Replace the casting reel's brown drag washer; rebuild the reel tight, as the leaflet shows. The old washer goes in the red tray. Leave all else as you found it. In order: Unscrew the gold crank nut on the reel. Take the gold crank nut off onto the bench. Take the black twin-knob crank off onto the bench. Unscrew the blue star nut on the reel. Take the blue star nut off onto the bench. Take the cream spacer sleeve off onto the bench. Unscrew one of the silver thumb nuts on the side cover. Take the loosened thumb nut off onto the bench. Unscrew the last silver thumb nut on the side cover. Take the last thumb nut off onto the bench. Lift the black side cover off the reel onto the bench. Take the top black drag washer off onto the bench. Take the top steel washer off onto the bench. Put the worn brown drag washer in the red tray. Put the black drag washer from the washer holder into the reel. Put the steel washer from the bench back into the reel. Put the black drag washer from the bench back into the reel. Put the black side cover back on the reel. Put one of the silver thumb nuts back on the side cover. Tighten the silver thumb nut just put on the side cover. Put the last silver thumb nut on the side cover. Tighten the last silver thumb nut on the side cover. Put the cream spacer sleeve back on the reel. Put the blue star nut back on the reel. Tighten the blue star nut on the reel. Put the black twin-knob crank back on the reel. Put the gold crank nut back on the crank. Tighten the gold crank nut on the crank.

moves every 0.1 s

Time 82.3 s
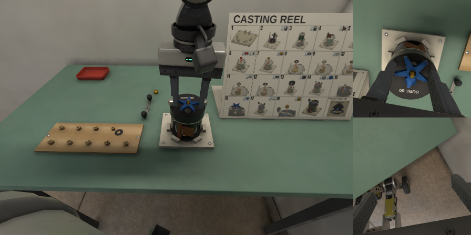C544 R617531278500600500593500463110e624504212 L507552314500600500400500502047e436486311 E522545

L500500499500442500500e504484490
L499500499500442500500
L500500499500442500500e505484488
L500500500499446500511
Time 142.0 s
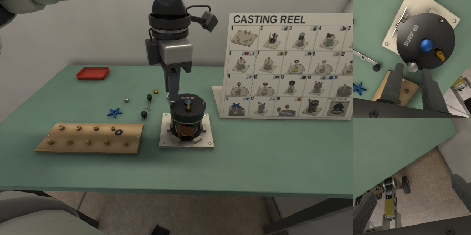C544 R617531278500600500593500463110e624504212 L498550320500600500527500404026e426501316 E522545

hold
hold
L500508500
L500515500
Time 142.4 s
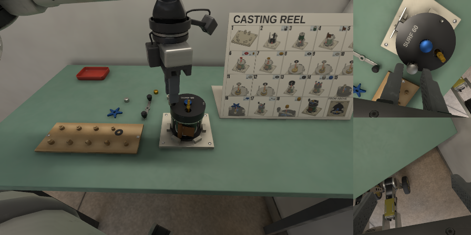C544 R617531278500600500593500463110e624504212 L498552320500600500528500404026e426502316 E522545

L499514500
L499509500
L500505500
hold
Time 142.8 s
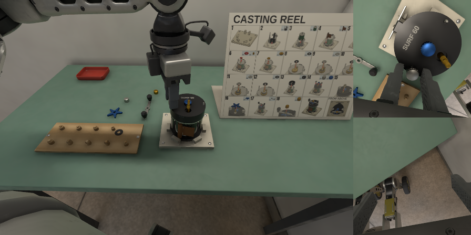C544 R617531278500600500593500463110e624504212 L497556320500600500528500404026e425504317 E522545

hold
hold
L500500500500500500474
hold
hold
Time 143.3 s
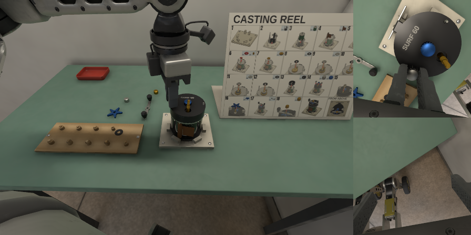C544 R617531278500600500593500463110e624504212 L497556320500600500528500404016e425504317 E522545

hold
L500500500500487500500
L500500500500464500500e500494498
L500500500500447500500
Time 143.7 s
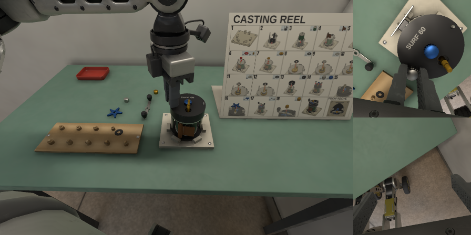C544 R617531278500600500593500463110e624504212 L497556320500600500551500414016e425503317 E522545

L500500500500442500500e500490496
L500500500500442500500
L500500500500442500500
L500500500500442500500e500490496
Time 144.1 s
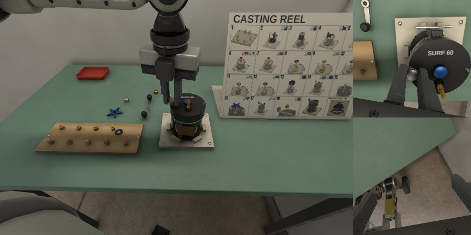C544 R617531278500600500593500463110e624504212 L497556320500600500599500484016e425500315 E522545

L499500501500442500500
L499500500500442500500e500489495
L499500500500442500500
L500500500500442501500
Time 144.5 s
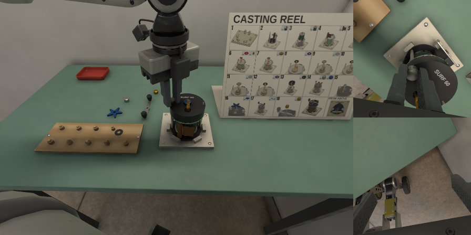C544 R616531278500600500593500463110e624504212 L497556320501600500576499565016e425495313 E522545

L500500500500442501500e502488495
L499500500500442500500
L499500500500442500500e502488494
L499500500500442500500
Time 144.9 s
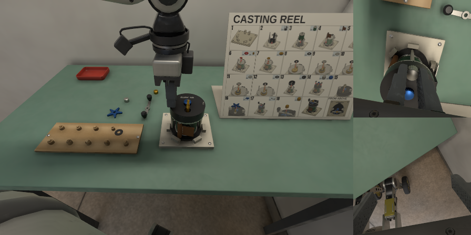C544 R617531278500600500593500463110e624504212 L497556320501600500498500600016e426490311 E522545

L500500500499442501500e504487494
L500500500499442501500
L499500499500442500500e504487492
L499500499500442500500
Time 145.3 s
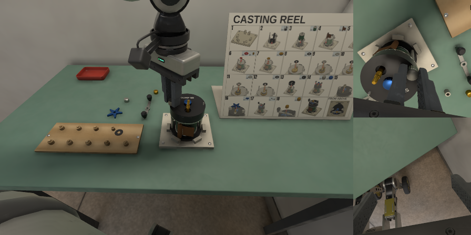C544 R617531278500600500593500463110e624504211 L497556320500600500422500562016e428485308 E522545

L500500499500442500500
L500500499499442500500e503495497
L500500499499442500500e500502501
L500500500500442500500
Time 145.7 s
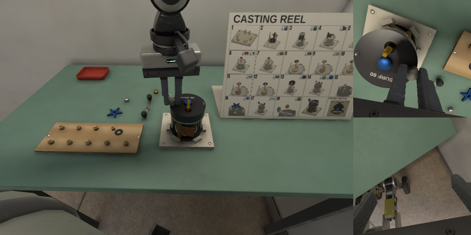C544 R617531278500600500593500463110e624504212 L497556320500600500402500480016e429483307 E522545

L500500500500442500500e499501501
L500500500500442500500
L500500500500442500500
L500500500500455500510
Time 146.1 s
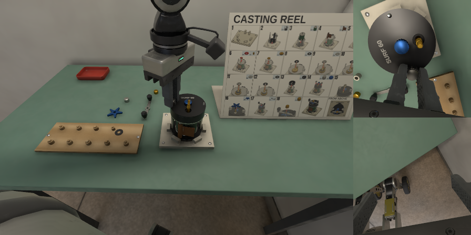C544 R616531278500600500593500463110e624504212 L497556320500600500453500412016e430481306 E522545

L500500500500478500500
hold
hold
L500500500500513500500e500501501
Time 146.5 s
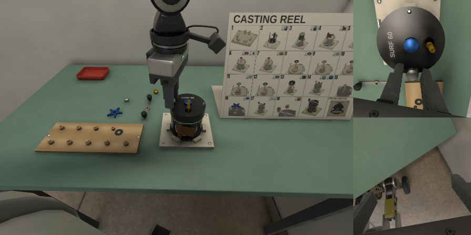C544 R617531278500600500593500463110e624504212 L497556320500600500471500404026e430480305 E522545

L500500500500537500500
L500500500500553500500
L500500501500557500500e495513508
L500500500500558500500
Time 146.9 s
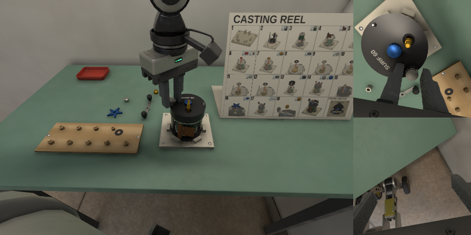C544 R617531278500600500593500463110e624504211 L497556320500600500417500444026e428484308 E522545

L500500500500558500500e496512507
L500500500500558500500
L500500500500558500500
L500500500500558500500e498511505
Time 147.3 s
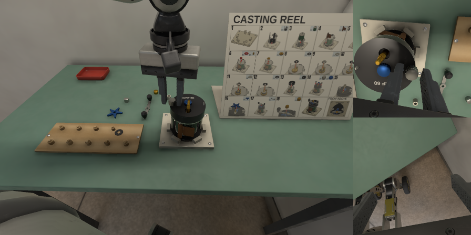C544 R617531278500600500593500463110e624504212 L497556320500600500404500529026e426491311 E522545

L500500500500558500500
L500500500500558500500e499509505
L500500500500558500500
L500500500500558500500
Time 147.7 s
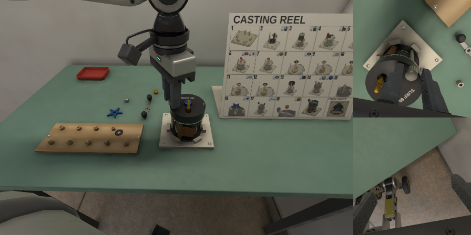C544 R616531278500600500593500463110e624504211 L497556320500600500461500592026e426495313 E522545

L500501500500558500500e500509504
L500500500500558500500
L500500500500558500500
L500500500500558500500e500508503
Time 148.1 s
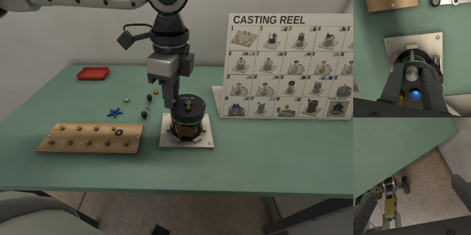C544 R617531278500600500593500463110e624504212 L497556320500600500546500589026e425500315 E522545

L500500500500558500500
L500500500500559500500e499506502
L500500500500559500500
L500500500500558500500
